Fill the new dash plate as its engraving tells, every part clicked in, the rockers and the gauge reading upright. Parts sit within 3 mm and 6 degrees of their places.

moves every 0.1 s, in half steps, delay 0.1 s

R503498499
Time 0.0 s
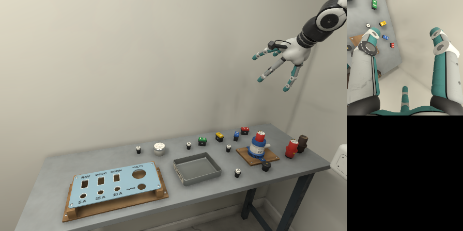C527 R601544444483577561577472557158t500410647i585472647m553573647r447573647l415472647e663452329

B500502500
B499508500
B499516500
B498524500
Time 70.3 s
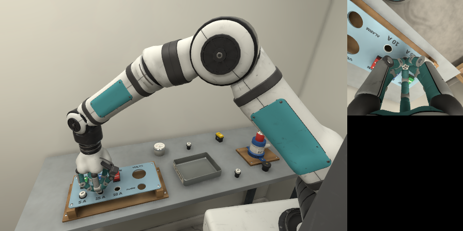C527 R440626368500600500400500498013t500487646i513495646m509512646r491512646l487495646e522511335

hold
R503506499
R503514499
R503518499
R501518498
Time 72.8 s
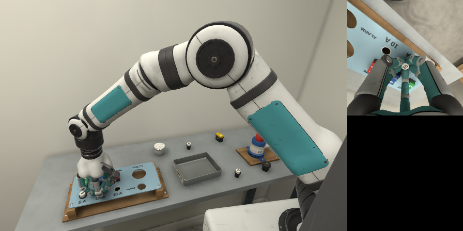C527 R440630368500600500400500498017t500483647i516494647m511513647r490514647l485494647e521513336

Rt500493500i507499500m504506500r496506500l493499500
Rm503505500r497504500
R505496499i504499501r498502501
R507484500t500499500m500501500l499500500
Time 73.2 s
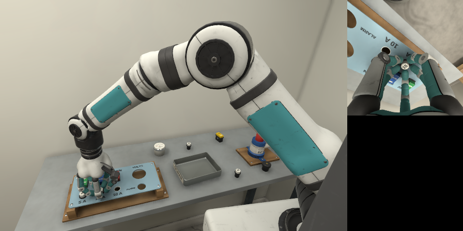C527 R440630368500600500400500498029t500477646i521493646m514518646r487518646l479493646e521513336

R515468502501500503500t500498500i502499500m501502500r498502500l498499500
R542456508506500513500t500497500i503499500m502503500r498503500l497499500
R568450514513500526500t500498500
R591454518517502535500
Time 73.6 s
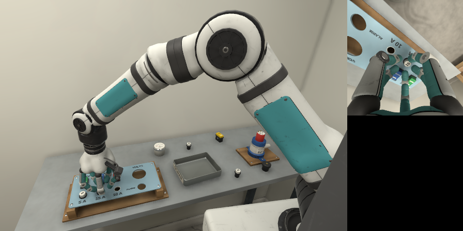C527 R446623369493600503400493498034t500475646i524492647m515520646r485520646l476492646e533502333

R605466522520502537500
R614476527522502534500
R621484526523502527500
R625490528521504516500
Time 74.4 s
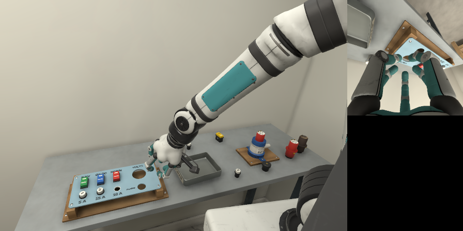C527 R496615382465589529407465495036t500474646i525492647m516521646r485521647l475492646e574488316

R625508535492504474500
R625510535488504472500
R623514534489504475500
R624516533490504478500
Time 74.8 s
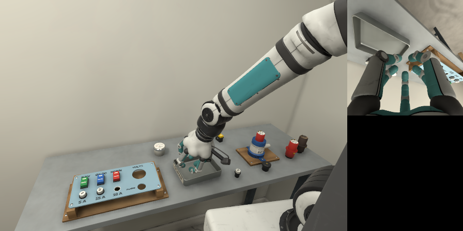C527 R523617390481595525402481499036t500474646i525492647m516521646r485521647l475492646e578487314

R624520533489504480500
R623526534490504485500
R622532533494504487500
R612536530488504489500
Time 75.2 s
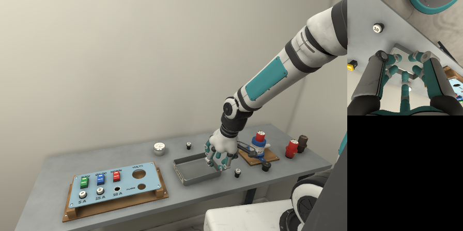C527 R550622397492598518400492503036t500474646i525492647m516521646r485521647l475492646e577488319

R592540525476502489500
R564538521473502491500
R537532512481502493500
R516520505489500496500
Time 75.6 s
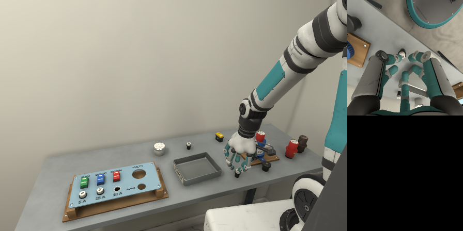C527 R567630401499600503400498505036t500474646i525492647m516521646r485521647l475492646e576490335

R504508500
hold
hold
R501508498
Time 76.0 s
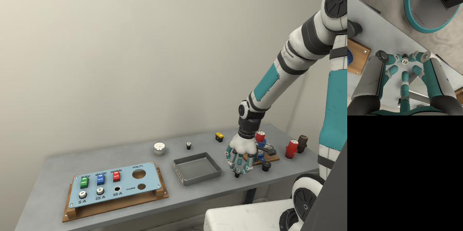C527 R568632402500600500400500505036t500474646i525492647m516521646r485521647l475492646e576491337

R501518498
R501522498
R501518498
R501510498
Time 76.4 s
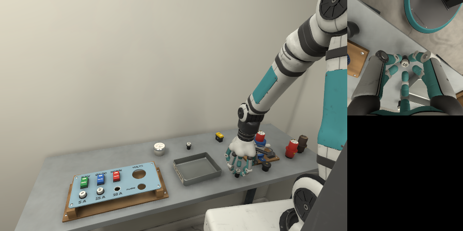C527 R568636402500600500400500505036t500474646i525492647m516521646r485521647l475492646e575492341

R503502499
hold
Rt500501500i498501500r501499500l501500500
Rt500505500i495502500m497497500r503496500l505502500
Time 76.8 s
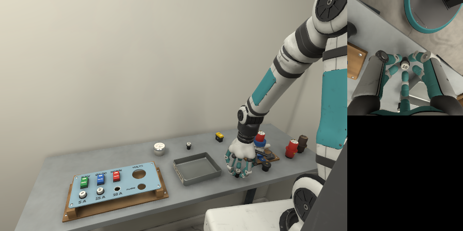C527 R568637402500600500400500505036t500474646i525492647m516521646r485521647l475492646e575492342

Rt500508500i492503500m495494500r505493500l508503500
Rt500511500i490503500m494491500r506491500l510503500
Rt500510500i489503500m493491500r507491500l511503500
Rt500505500i494502500m497496500r503495500l505502500
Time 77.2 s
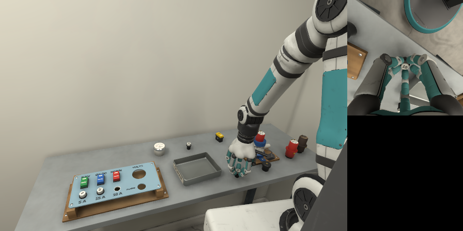C527 R568637402500600500400500505017t500485647i516495647m510514647r490514647l484495647e575492342

Rt500500499i498501499m499498500r501499499l501500500
Rt500509494i488504492m494491493r508489492l512504492
Rt500517490i478507485m487482486r514480485l522507485
Rt500522486i471510478m483476479r518475478l529510478
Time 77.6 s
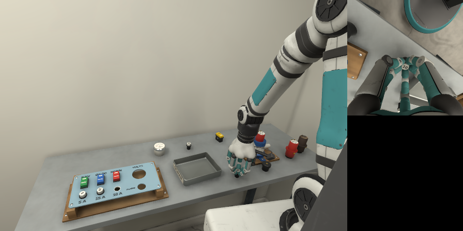C527 R568637402500600500400500505014t500486646i513496646m509512646r491513647l486495646e575492342

Ri473509480m483478480
Rt500520487r517475479
Rm483478480r516475479l527509480
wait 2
R498486499
R493468496503500502500
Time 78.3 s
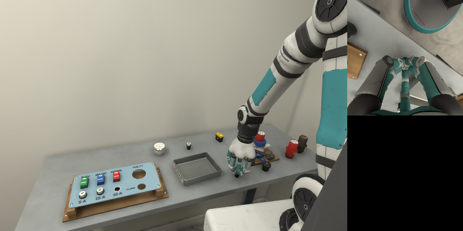C527 R568637402500600500400500505013t500487646i513496646m509512646r492512647l487496646e575492341

R474448489517500503500
R451436481529500505500
R424438475526500508500
R408448472515500511500
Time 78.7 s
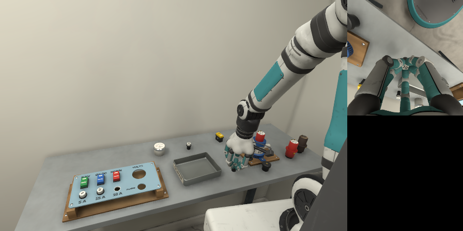C527 R560625399497599515400497505013t500487646i513496646m509512646r492512647l487496646e576488321

R398460473509500512500
R393468473506500513500
R392476470505498515500
R392482470507498516500
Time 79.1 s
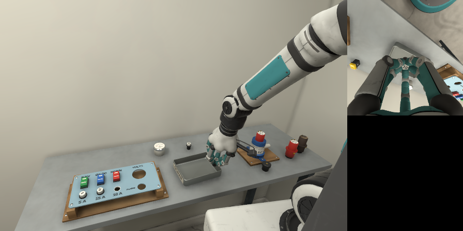C527 R537617393489597522401488504013t500487646i513496646m509512646r492512647l487496646e578487313

R391486469510498519500
R390488471509498524500
R390492471508498526500m482478480r515474478
R390496471505496524500
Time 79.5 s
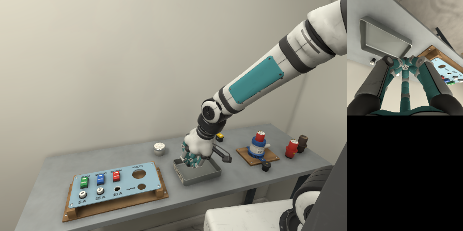C527 R512614387475593529404474502013t500487646i513496646m509512646r492512647l487496646e578487313

R388500470501496519500
R388502470495498513500
R387504472488498505500
R387508472484496495500
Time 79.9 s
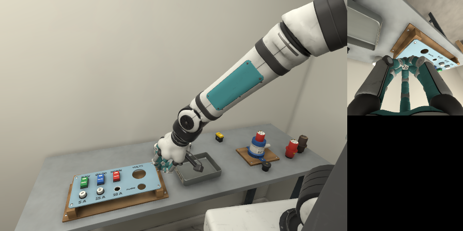C527 R487614380465589527407463500013t500487646i513496646m509512646r491512646l487495646e567488320

R386512473476498482500
R389516475472498468500
R402522478472498461500
R422526483476500461500
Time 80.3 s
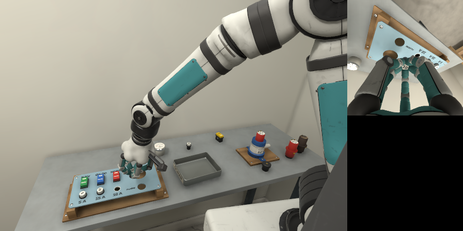C527 R462617374482598511402481504013t500487646i513496646m509512646r491512646l487495646e543497331

R453524489484500472500
R481518493492500486500
R498508496
hold
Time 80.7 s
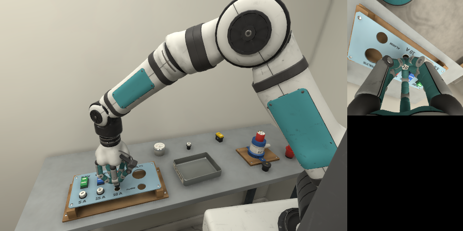C527 R453622372500600500400500505013t500487646i513496646m509512646r491512646l487495646e531504335

hold
Rr515474479l527511480
R501500498
R501502498
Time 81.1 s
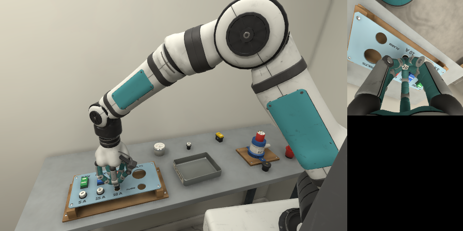C527 R453622372500600500400500505013t500487646i513496646m509512646r491512646l487495646e531504335

R501506498
R500508500
R503510499
R503508499
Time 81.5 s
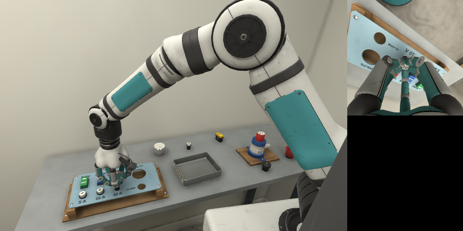C527 R453625372500600500400500505013t500487646i513496646m509512646r491512646l487495646e530505335

R503506499
hold
Ri474508481l527511479
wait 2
R501506498
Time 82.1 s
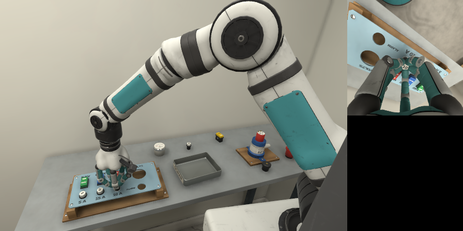C527 R453626372500600500400500505013t500487646i513496646m509512646r491512646l487495646e530505335

R501516498
R503520499
R503520499
R503518499
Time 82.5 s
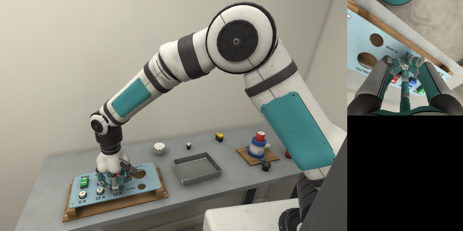C527 R453630372500600500400500505013t500487646i513496646m509512646r491512646l487495646e528507336

R501516498
R503524499
R501528498i472509479m484478480r517476479l527510479
hold
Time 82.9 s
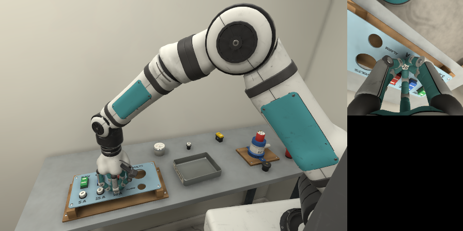C527 R453630372499600501400499505012t500486646i513495646m509511646r491512646l487495646e528507337

R503526499
R503516499
R503504499
R503498499
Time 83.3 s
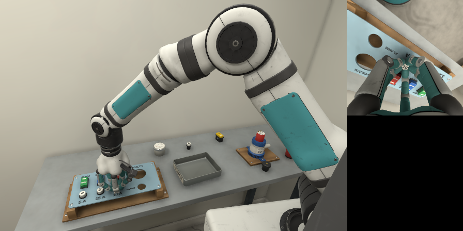C527 R453630372500600500400500505012t500486646i513495646m509511646r491512646l487495646e528507336

R503496499
R503494499
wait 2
R501496498t500511494i485505491m491488491r509487491l515505491
R501498498t500499500i499500500m500499500r500499500l501500500
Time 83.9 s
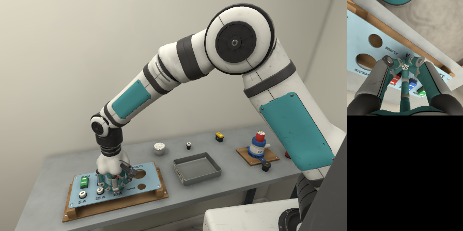C527 R453630372500600500400500505015t500485647i514495647m510512646r491513647l485494647e528507336

Ri501500500m500501500r500501500l499500500
Rm500501500
Rt500500499i500500499m500501499r500500499l500500499
Rt500499499i501500499m501501499r500500499l500500499
Rt500495499i505499499m503504499r497503499l496499499
Rt500493500i508498500m504505501r496506500l493499500
Ri506498500r496505500
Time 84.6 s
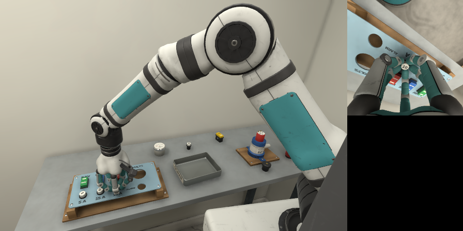C527 R453630372500600500400500505024t500480646i519494646m512516646r488516646l482493646e528507336

R503496499t500497501m501502501r498503501l496499501
R503484499m500501500l499500500
R503468502501500503500t500498500i502499500m501502500r499502500l498499500
R509442508507500516500t500495500i505498501m503505500r497504500l495498500
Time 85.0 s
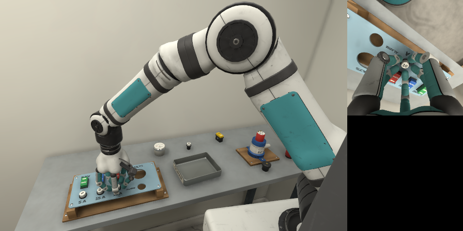C527 R453627372499600501400499505031t500476647i522493646m513518646r486519647l478493646e530505336

R517420519514500529500t500491500i508497501m505508500r495507500l492497500
R528410539521500535500t500489500i510497500m507509500r493509500l490497500
R538416559526500538500t500489500i511497500m507510500r493509500l489496500
R544436576529500538500t500489500i512497500m507510500r493510500l488496500
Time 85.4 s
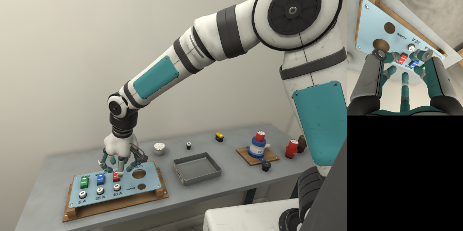C527 R458609381474595515404473503053t500465647i532489646m520527646r480528647l468489646e549494329

R549458588530502531500t500490500i511497500m507509500r494509500l489497500
R551478596524502518500
R551494599518504506500
R552510602514504496500m501501500
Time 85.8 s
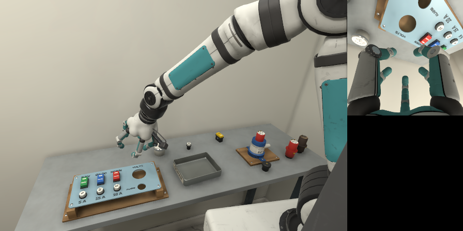C527 R468603402460586532409458498073t500455647i542487646m526536646r474536647l458487646e558491329

R550520601509504492500
R550532598498502483500
R547544594487502474500
R541558588477502468500
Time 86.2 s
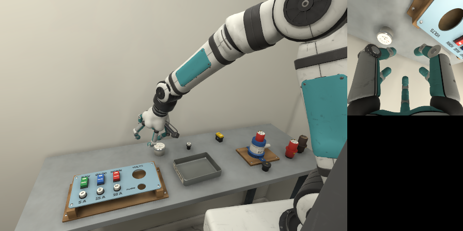C527 R479610424471591531405470500074t500455647i543486646m527536646r474537647l457486646e553496342

R536568578469502466500
R526570559463502467500
R516566537464500470500
R509548517475500479500
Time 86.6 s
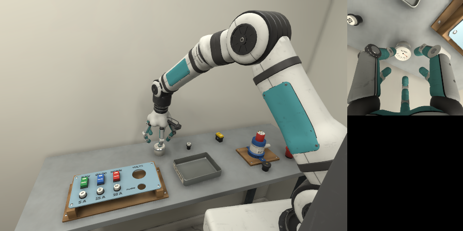C527 R485626437495600506400495505074t500455647i543486646m527536646r474537647l457486646e541513363

R505528503487500490500
R504510498
hold
hold
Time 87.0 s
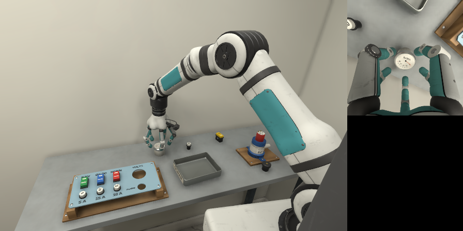C527 R485630438500600500400500505074t500455647i543486646m527536646r474537647l457486646e539518366

R501508498
R502518497
R502520497
R503516499
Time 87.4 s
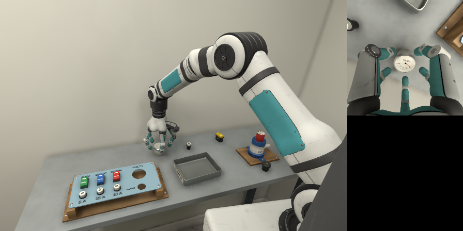C527 R485634438500600500400500505074t500455647i543486646m527536646r474537647l457486646e538519367

R503510499
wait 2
Rt500502500i498500500m499499500r501498500l501500500
Rt500505500i495501500m497496500r503496500l505501500
Rt500509500i492502500m495493500r505493500l508502500
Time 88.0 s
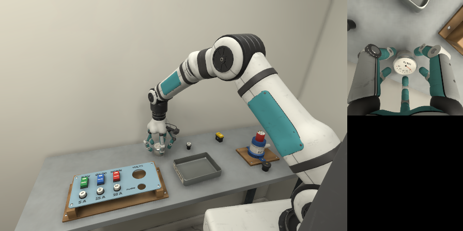C527 R485635438500600500400500505072t500456647i542486646m526536646r474536647l458486646e538519368

Rt500510500i490503500m494492500r506491500l510503500
Rt500510500i490504500m493491500r506491500l511504500
Rt500506498i492503498m495494498r505493498l508503498
Rt500512495i483506493m490486493r510485492l516505493
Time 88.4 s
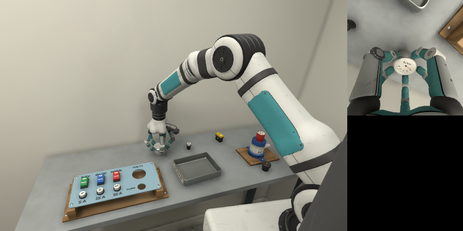C527 R485635438500600500400500505054t500465647i534489647m521529647r479529647l467489647e538519368

Rt500520490i474508486m484477486r517477485l526508486
Rt500520490i473509485m483477485r517476484l526509485
Rm483478486r517477486l525509487
Rt500519491
